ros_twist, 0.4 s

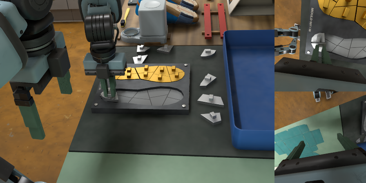R 424 -145 299, 0 0 -100, 0 100 0, 110. L 379 235 45, 0 0 -100, 99 10 0, 11. Base. Camera 715 -590 695, -23 77 -60, 97 23 -9

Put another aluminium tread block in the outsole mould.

right_twist: {linear: {x: 0.000, y: 0.000, z: 0.000}, angular: {x: 0.00, y: 0.00, z: 0.00}}
right_gripper: {position: 0.110}
left_twist: {linear: {x: -0.007, y: -0.001, z: -0.019}, angular: {x: 0.00, y: 0.00, z: 0.00}}
left_gripper: {position: 0.000}
cmd_vel: {linear: {x: 0.000, y: 0.000}, angular: {z: 0.000}}
